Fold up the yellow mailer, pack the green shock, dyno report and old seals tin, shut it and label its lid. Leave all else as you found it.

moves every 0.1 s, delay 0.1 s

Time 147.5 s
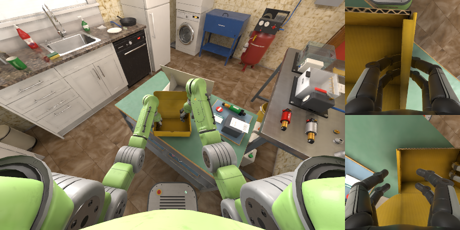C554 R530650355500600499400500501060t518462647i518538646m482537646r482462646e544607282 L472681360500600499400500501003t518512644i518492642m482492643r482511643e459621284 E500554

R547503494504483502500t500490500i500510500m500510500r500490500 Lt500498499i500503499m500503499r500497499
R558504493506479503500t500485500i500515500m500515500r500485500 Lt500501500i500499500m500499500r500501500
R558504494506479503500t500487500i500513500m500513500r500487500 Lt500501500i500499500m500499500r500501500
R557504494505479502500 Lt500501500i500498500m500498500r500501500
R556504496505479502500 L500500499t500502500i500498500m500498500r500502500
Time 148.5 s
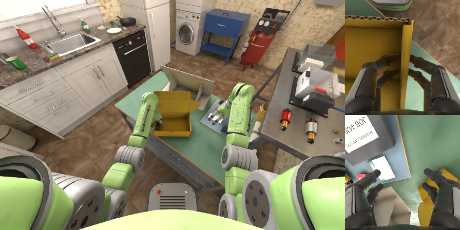C554 R577654361485598512424496435093t518445647i518554646m482554646r482445647e562608279 L472675360500600500400500501017t518518644i518485644m482484644r482517644e459620284 E500554

R519499549506481502500 L489450495501501500500i500494502
R511498531505488500500 L474458493503500500500t500502501m500496501r500503501
L458469492505500500500i500498501r500502501
R497498499 L446476490507500500500t500501500
R497497498501500500500 L441479489508500500500
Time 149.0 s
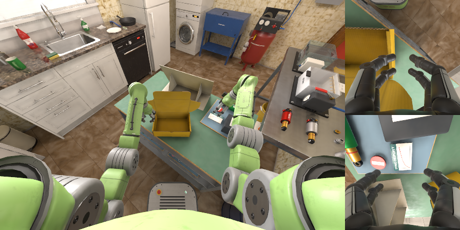C554 R584654377480597514440499420093t518445647i518554646m482554646r482445647e570601295 L459654357500600506400500502028t518522646i518478646m482478646r482522646e455613279 E500554

L440482490507500501500i500499500
L445484492506500501500
L466490495504500501500
L488496498
L499499499
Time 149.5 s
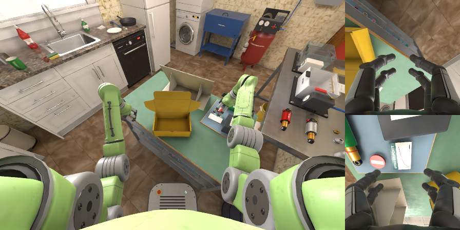C554 R584654377480597514440499420093t518445647i518554646m482554646r482445647e570601296 L435646354500598517400500502030t518523646i518477647m482477646r482523647e447614273 E500554

hold
hold
hold
R499499498 L499499498
R498498497 L499499497
L499499497
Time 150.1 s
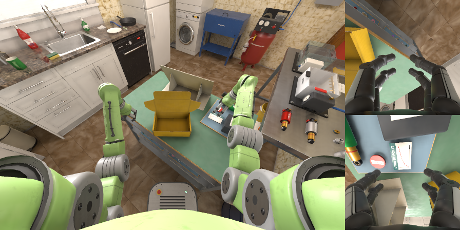C554 R584654377480597514440499420093t518445647i518554646m482554646r482445647e570601296 L435646354500599517400499502030t518523646i518477647m482477646r482523647e447614273 E500554

hold
hold
R500503500t500501500i500499500m500499500r500501500
R498521503500498500500t500506500i500495500m500495500r500505500
R497539506500497500500
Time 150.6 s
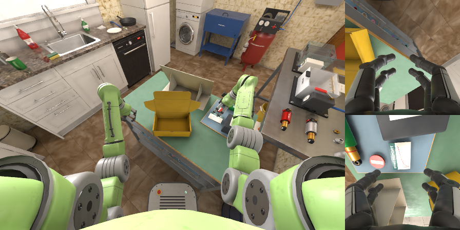C554 R584654377480597514440499420093t518445647i518554646m482554646r482445647e570602296 L435646354500599517400499502030t518523646i518477647m482477646r482523647e447614273 E500554

R498548505i500496500m500496500r500504500
R499545502501499499500t500499500i500497500m500496500r500503500
R500535499t500506500i500487500m500487500r500513500
R500523498t500501500i500499500m500500501r500501500
R500511498i500503500m500503500
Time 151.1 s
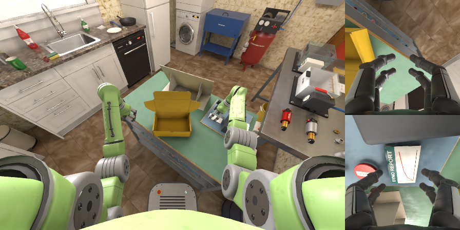C554 R583676379480597513443499418079t518451647i518546646m482546646r482454647e570609298 L435646354500599517400499502030t518523646i518477647m482477646r482523647e447614272 E500554

R500505497i500506500
Rt500498500i500507501
Ri500508501
Ri500509501r500499500
R499505497i500509501
